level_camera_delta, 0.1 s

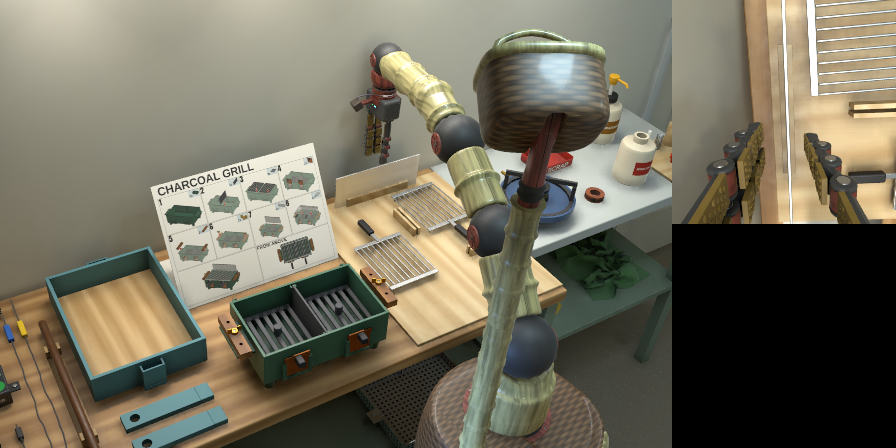R 170 1222 1860, -1 100 0, 51 1 -86, 39. Base. Camera 2216, 3 62 78, 100 -5 0

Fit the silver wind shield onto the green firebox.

R504527499500500500476 B500500500
